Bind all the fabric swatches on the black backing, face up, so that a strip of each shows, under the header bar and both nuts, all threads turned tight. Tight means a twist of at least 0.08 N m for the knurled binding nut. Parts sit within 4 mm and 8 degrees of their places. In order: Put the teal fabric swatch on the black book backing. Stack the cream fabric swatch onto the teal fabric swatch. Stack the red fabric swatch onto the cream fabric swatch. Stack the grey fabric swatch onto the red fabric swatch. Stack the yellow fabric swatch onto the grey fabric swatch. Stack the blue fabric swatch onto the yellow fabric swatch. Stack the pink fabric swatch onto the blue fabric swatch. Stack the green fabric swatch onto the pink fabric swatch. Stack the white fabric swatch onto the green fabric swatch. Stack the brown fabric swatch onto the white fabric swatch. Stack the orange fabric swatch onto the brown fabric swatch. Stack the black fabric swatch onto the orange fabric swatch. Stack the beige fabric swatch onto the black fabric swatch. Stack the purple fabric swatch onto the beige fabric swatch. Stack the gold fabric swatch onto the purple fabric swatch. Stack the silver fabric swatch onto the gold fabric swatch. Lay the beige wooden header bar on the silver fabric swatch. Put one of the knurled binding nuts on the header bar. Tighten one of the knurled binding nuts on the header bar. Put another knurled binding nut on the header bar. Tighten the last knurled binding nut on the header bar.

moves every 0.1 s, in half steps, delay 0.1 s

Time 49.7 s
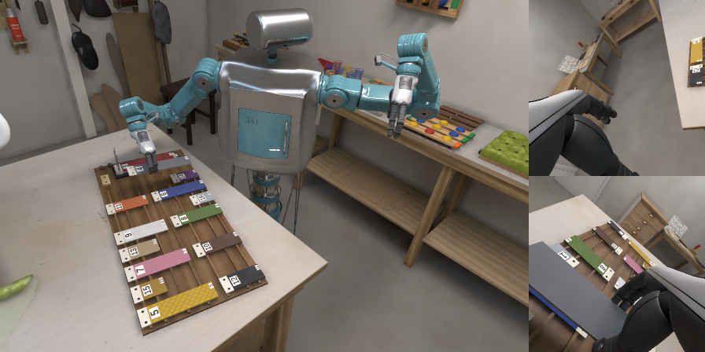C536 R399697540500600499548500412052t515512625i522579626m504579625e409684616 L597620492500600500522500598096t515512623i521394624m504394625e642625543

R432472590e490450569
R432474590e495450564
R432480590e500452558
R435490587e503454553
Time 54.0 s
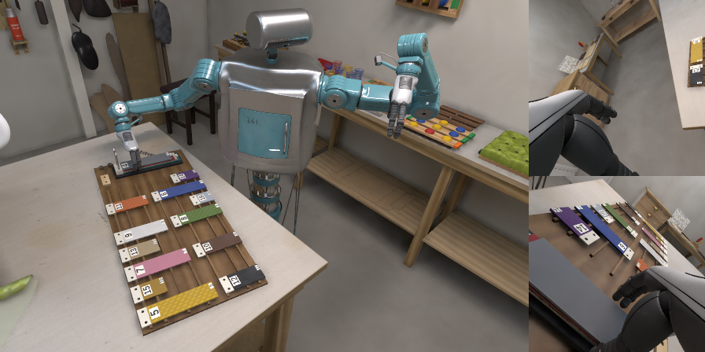C536 R374722573500600500548500412069t515504625i521589626m504588626e415676635 L597620492500600500522500598096t515512623i521394624m504394625e642625543

Ri499500500
hold
R500498500
R499494498
R500480494
R504468484
R514472453
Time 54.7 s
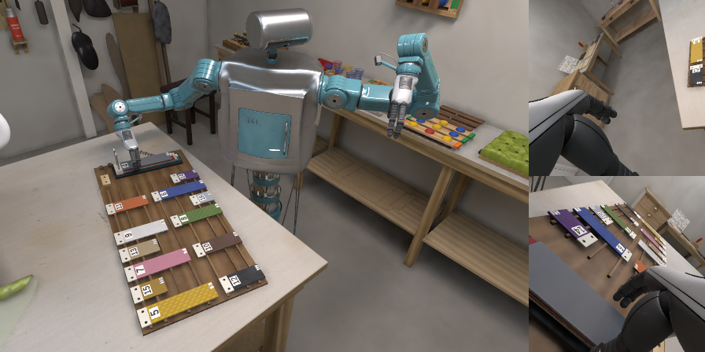C536 R374718572500600500548500412069t515504625i521589626m504588626e414675635 L597620492500600500522500598096t515512623i521394624m504394625e642625543

R520484417
R523494398
R526498393
R526498393
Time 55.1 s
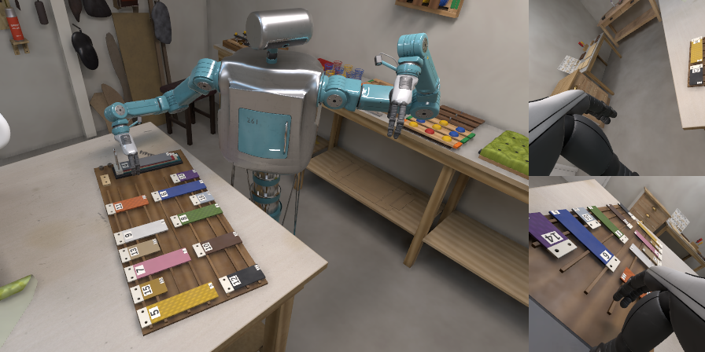C536 R380716552500600501548501412069t515504625i521589626m504588626e408677627 L597620492500600500522500598096t515512623i521394624m504394625e642625543

R526498393
R523498392
R523498390
R521498392
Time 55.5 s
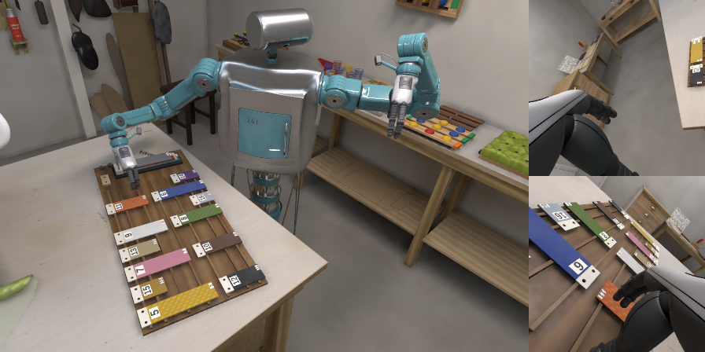C536 R385716529500600501548501412069t515504625i521589626m504588626e399678612 L597620492500600500522500598096t515512623i521394624m504394625e642625543

R521498392
R523498390
R523498390
R523498390
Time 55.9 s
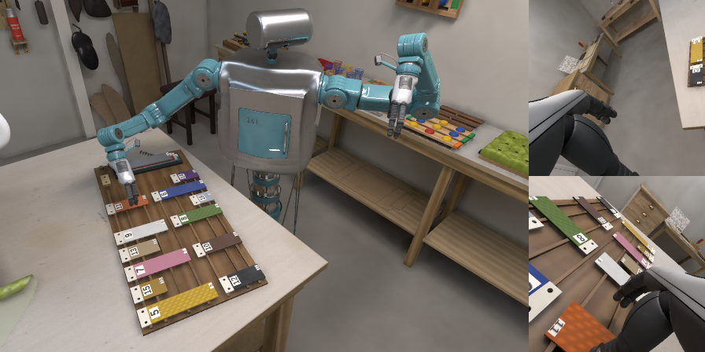C536 R390715506500600501548501412069t515504625i521589626m504588626e395678593 L597620492500600500522500598096t515512623i521394624m504394625e642625543

R523500390e514510394
R523500390e521508392
R523498392e526498393
R523498392
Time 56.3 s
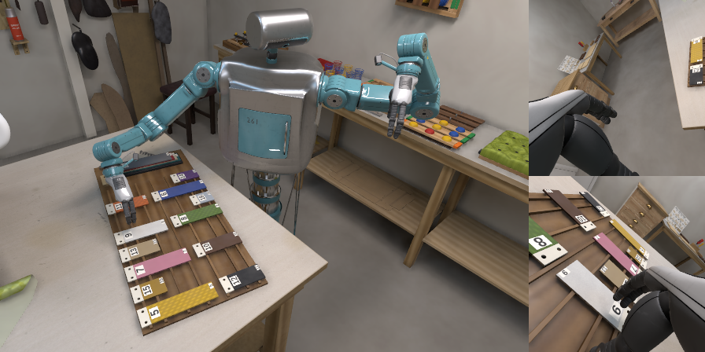C536 R395715483500600501548501412069t515504625i521589626m504588626e399679570 L597620492500600500522500598096t515512623i521394624m504394625e642625543

R523500392
R524504395
R521506405
R514516434
